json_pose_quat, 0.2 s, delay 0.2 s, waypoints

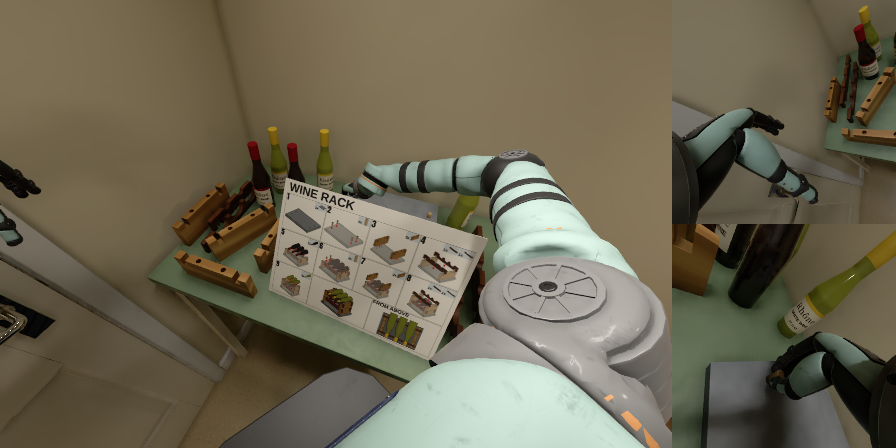R 552 -393 46, 0 1 -100, 99 -11 0, 4, tips 13 30 104, 20 46 105, 5 46 105. L 477 176 378, 0 0 -100, -100 0 0, 81, tips 13 10 103, 18 -89 104, 3 -90 105. Base. Head -32 46. Camera 83 -43 608, 56 -36 -74, -52 -85 2
{"right": {"position": [0.552, -0.393, 0.046], "rotation": [0.004, -0.745, -0.667, -0.006], "gripper": 0.004, "thumb": [0.013, 0.030, 0.104], "index": [0.020, 0.046, 0.105], "middle": [0.005, 0.046, 0.105]}, "left": {"position": [0.477, 0.176, 0.378], "rotation": [0.001, 0.707, -0.707, -0.002], "gripper": 0.081, "thumb": [0.013, 0.010, 0.103], "index": [0.018, -0.089, 0.104], "middle": [0.003, -0.090, 0.105]}, "base": [0.000, 0.000, 0.000], "head": [-0.551, 0.800]}

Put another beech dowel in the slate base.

{"right": {"position": [0.552, -0.393, 0.041], "gripper": 0.000, "thumb": [0.013, 0.041, 0.100], "index": [0.019, 0.041, 0.103], "middle": [0.005, 0.041, 0.102]}, "left": {"rotation": [0.001, 0.707, -0.707, 0.000]}, "base": [0.001, 0.000, 0.000]}
